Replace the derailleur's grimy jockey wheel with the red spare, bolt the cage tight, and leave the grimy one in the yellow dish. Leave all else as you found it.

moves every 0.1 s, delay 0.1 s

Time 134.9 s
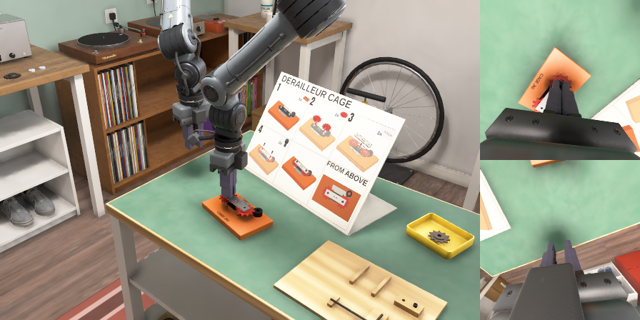C529 R469651540500600500420500440020e459526590 L494662497500600500547500588006e532539461

hold
hold
hold
L500495501e502500494
L501490499500498500500e501498488
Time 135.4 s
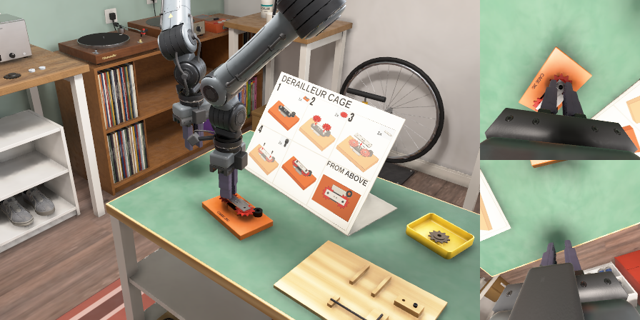C529 R469651540500600500420500440020e459526590 L494662497500600500546500589016e532539461

L509488491500492500500e503495476
L518487483500485500500
L529489473500474500500
L537493465501466500500
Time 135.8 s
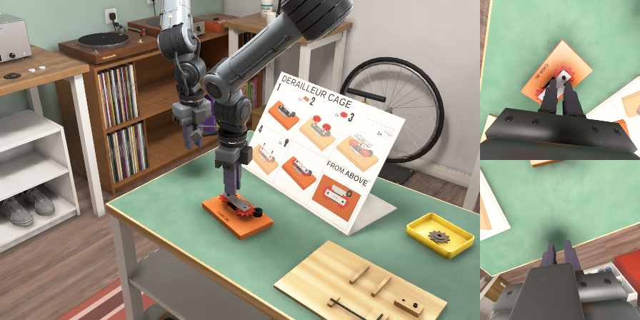C529 R468651540500600500420500440020e459526590 L498657493500600500535500594016e534538450

L543496461501462500500
L544497459500460500500
L545498460500460499500
L545499459500459499500
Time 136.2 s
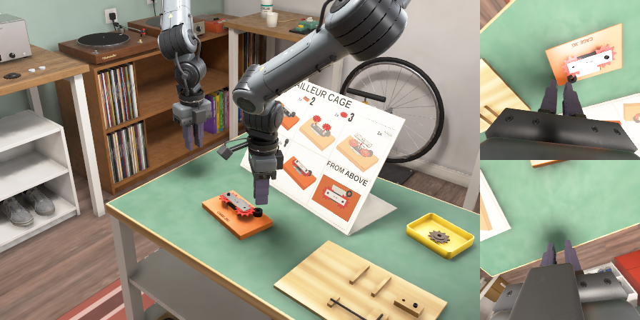C529 R469651540500600500420500440020e459526590 L516654476499600500479500598016e551539427

L545500458500459500500
L545501458500460500500
L545502459500460500500
L545504459500459500500e552488479
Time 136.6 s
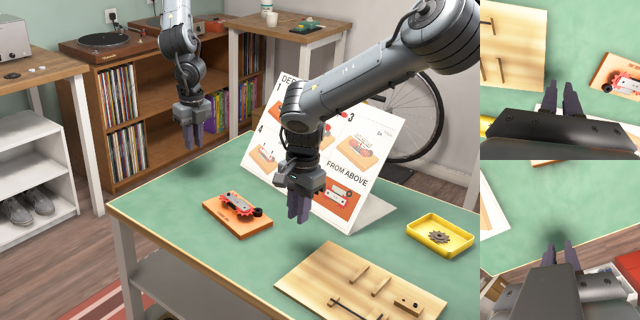C529 R469651540500600500420500440020e459526590 L538654455500600500420500561016e582538408

L545505459500459500500
L544505459500460500500
L542505461500462500500
L540506463500464500500
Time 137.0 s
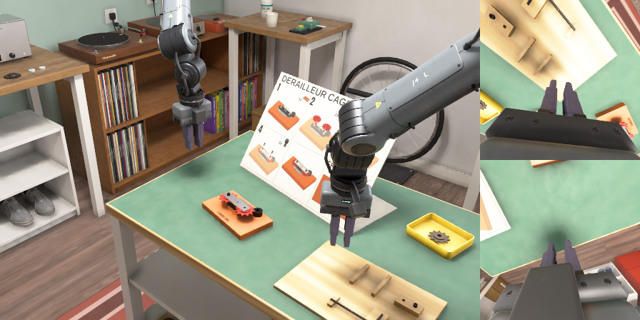C529 R469651540500600500420500440020e459526590 L558656437500600500400500502016e603531403

L538507464500466500500
L537507466500467500500
L534507468500469500500
L532507471500471500500e516490499
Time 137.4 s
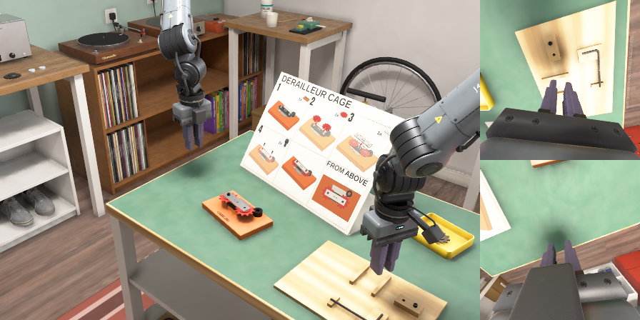C529 R469651540500600500420500440020e459526590 L575659422500600500413500451016e616526402

L525505477500478500500
L516503485500486500500
L507502493500493500500
hold
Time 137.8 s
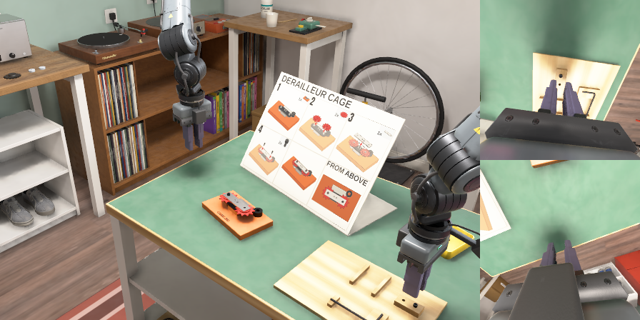C529 R469651540500600500420500440020e459526590 L585661413500600500431500427016e619524402

hold
L500503500
L501508499
L502512499
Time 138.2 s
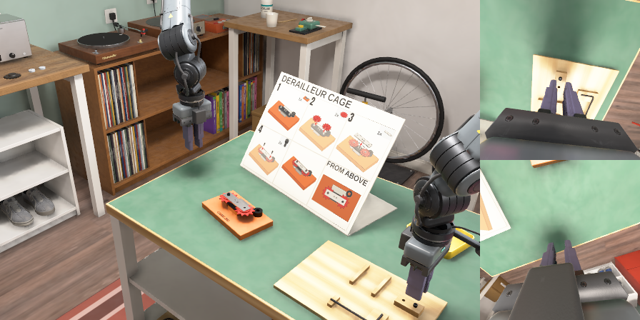C529 R469651540500600500420500440020e459526590 L585661412500600500432500427016e619525402

L502514499
L501512499
L501509500
L501506499
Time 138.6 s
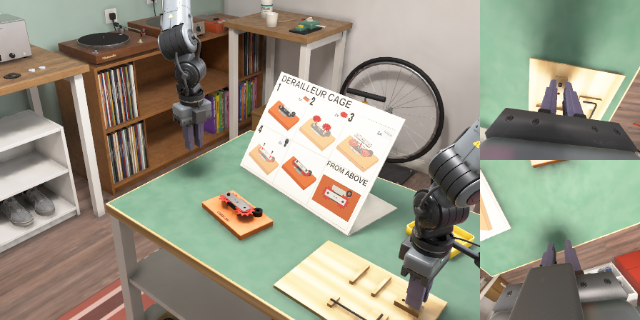C529 R469651540500600500420500440020e459526590 L585667412500600500432500427016e617529404

L500504500
hold
hold
L501500499500500500484
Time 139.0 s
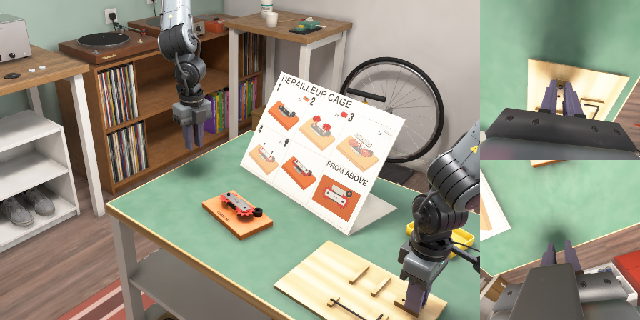C529 R469651540500600500420500440020e459526590 L585669412500600500432500427016e616530404

hold
hold
hold
hold
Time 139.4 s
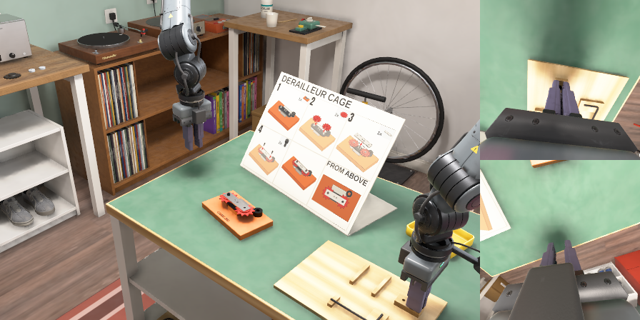C529 R469651540500600500420500440020e459526590 L586669412500600500431500427007e616530404

hold
L500498500
L500495500
L499490500
L497487502500498500500
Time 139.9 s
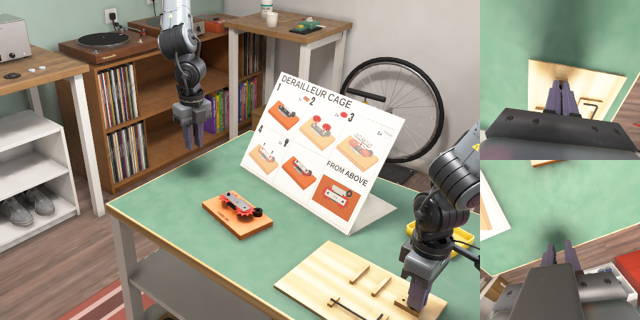C529 R469651540500600500420500440020e459526590 L585666412500600500432500427007e617528404

L490484508500492500500
L481483517500485500500
L470485526500477500500
L462488533500470500500
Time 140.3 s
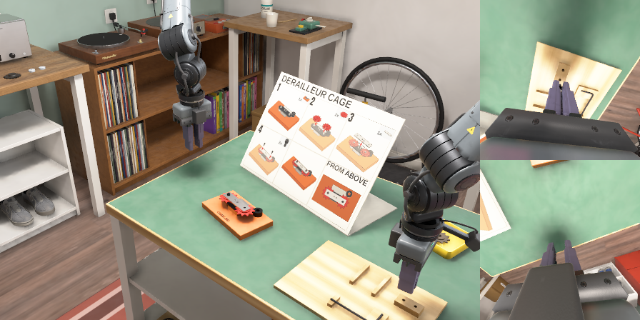C529 R469651540500600500420500440020e459526590 L579660417500600500445500416007e618526403

L458490537500467500500e482516505
L457490537500467500500
L456491536500467500500
L457493537500466500500
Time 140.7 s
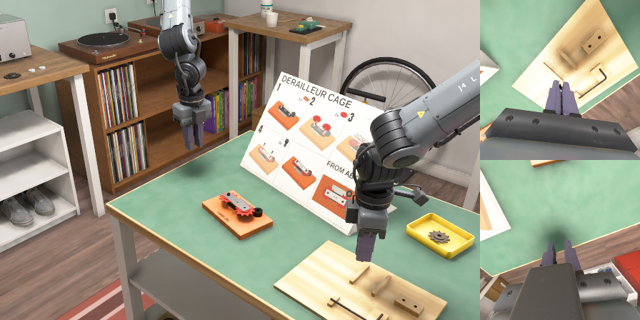C529 R469651540500600500420500440020e459526590 L561655433500600500492500400007e612533405

L457494538500465500500
L457494538501465500500e471528521
L456496538500465500500
L455497537500465500500
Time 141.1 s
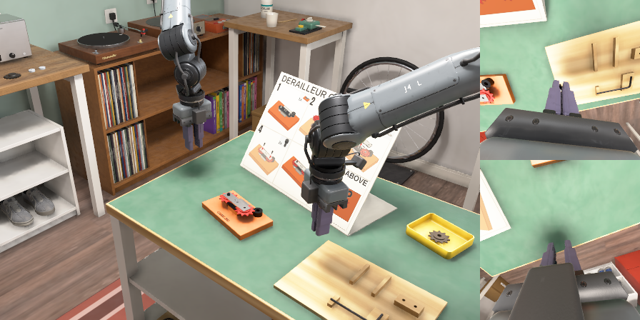C529 R469651540500600500420500440020e459526590 L541652450500600500544500410007e601545413

L456499538500465500500
L458500537500466499500
L460501535500469500500e469519537
L462502532500471500500
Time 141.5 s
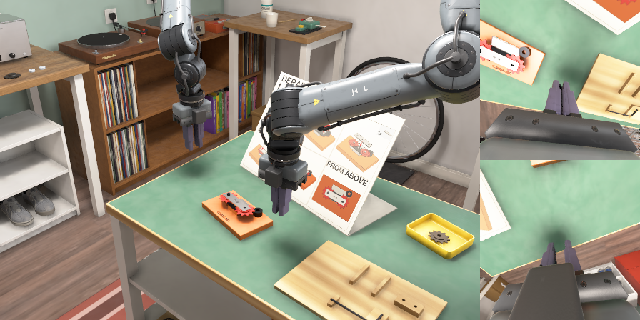C529 R469651540500600500420500440020e459526590 L522652467500600500583500445007e587557429

L464502530500472501500e481517542
L468502529500474501500e491517546
L477502522499480500500e495512537
L485501512499488500500e498507524
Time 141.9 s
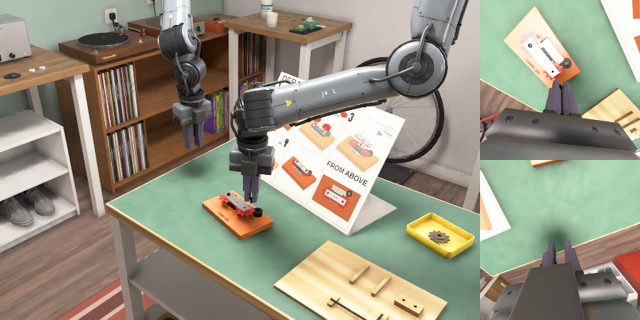C529 R469651540500600500420500440020e459526590 L507653480500600501599500483007e578564447

L492500504500494501500
hold
hold
L500500500
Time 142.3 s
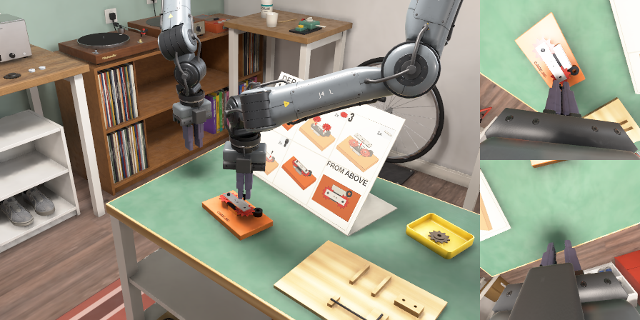C529 R469651540500600500420500440020e459526590 L504653482500600500600500491007e577566454

L500501501500499500500
L500506501500494500500e503502506
L500511502500489500500e506504511
L501512504500487500500e507505512
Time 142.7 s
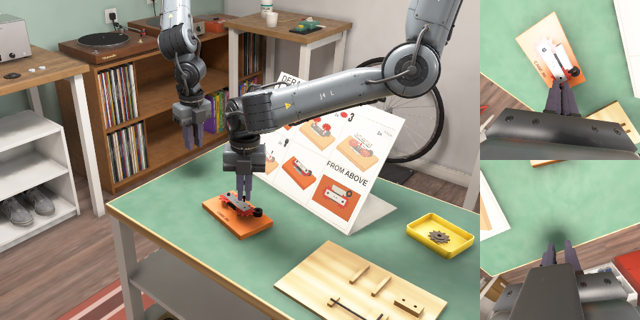C529 R469651540500600500420500440020e459526590 L504655482500600501600500498007e578567455

L501512503499487500500e506504511
L501509501499490500500
L500504501500491501500
L499502500500486501500e508503509
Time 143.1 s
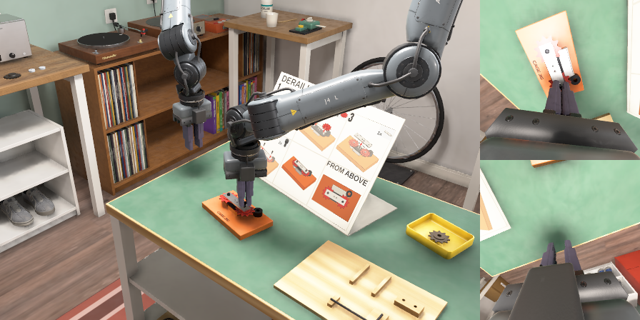C529 R469651540500600500420500440020e459526590 L504660483500600500598500517007e580568460

L500502500500481500500
L501502500500479500500e510504516
L500501499500478500500
L501502500500477500500e508503516
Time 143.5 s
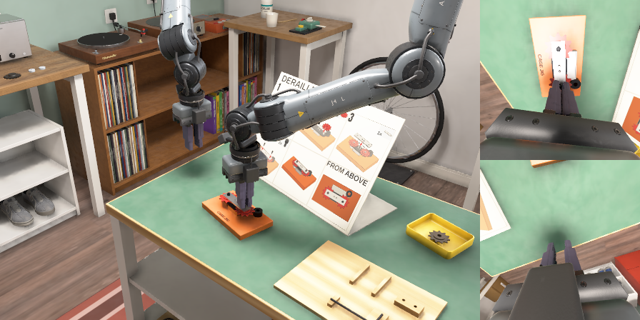C529 R469651540500600500420500440020e459526590 L504660483500600501590500543007e583570465

L500502500499479500500
L501502500499488500500
hold
L501500500500499500500
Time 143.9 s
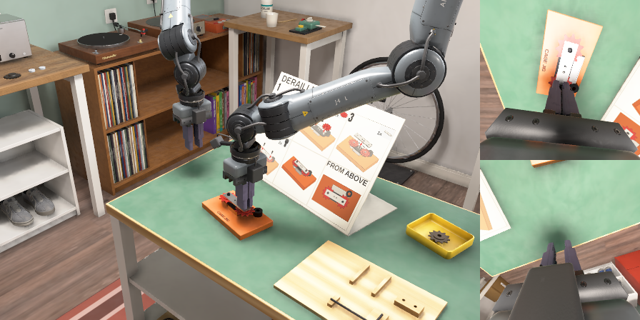C529 R469651540500600500420500440020e459526590 L504661483500600500577500564007e586570470

hold
L500500500500503500500
L500501500500515500500
L500502500500529500500
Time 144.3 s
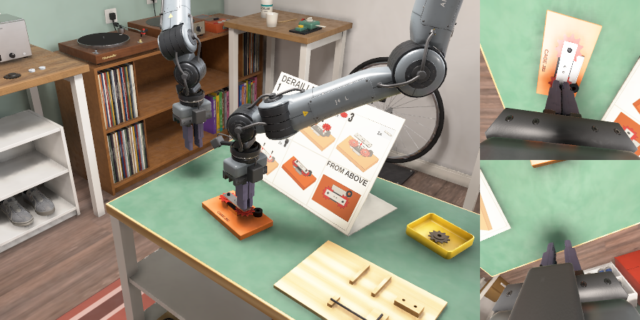C529 R469651540500600500420500440020e459526590 L504661483500600500580500560007e586570470

L500502500500543500500
L499501500500553500500
L499501500500557500500
L499501500500558500500e479492475
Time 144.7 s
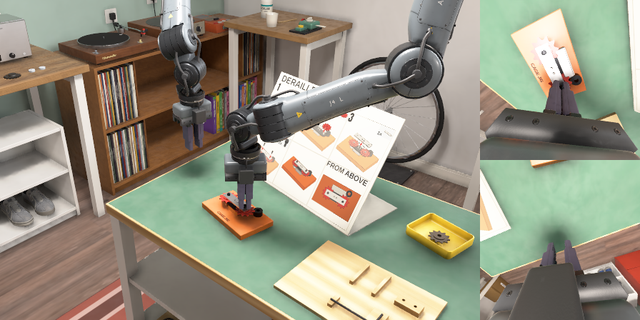C529 R469651540500600500420500440020e459526590 L504661483500600500600500495006e582569463

L499501500500559500500
L499501500500559500500
L499501500500558501500
L499501500500558501500e476485480
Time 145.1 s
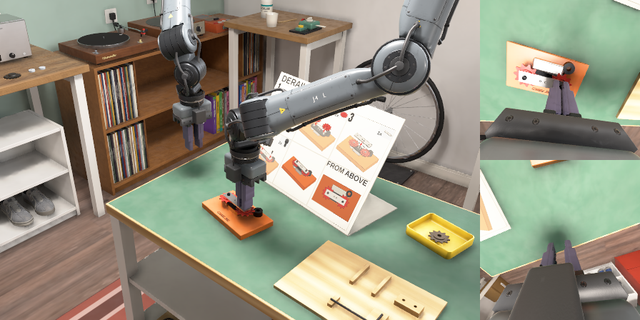C529 R469651540500600500420500440020e459526590 L504661483500600500558500419006e573565453

L499501500500558501500
L499501500500558500500
L499501500500558500500
L499501500500558501500
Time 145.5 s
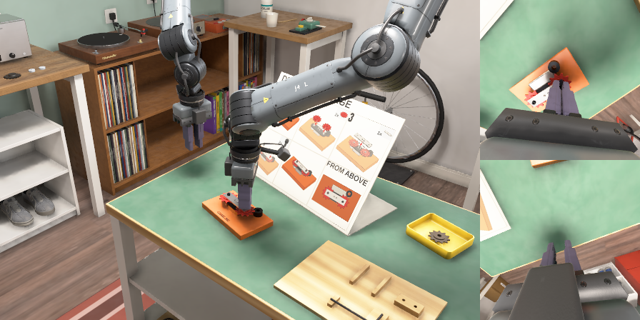C529 R469651540500600500420500440020e459526590 L504661483500600500473500404006e563559446

L499501500500558501500e477483491
L499500500500558500500
L499500500500558500500
L499500500500558501500
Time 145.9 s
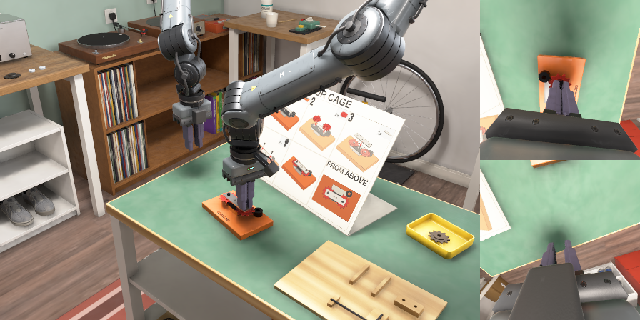C529 R469651540500600500420500440020e459526590 L504661483501600501408501460006e554552442

L499500500500559501500
L499500500500558501500e478482501
L500500500499557501500
L500500500499557501500
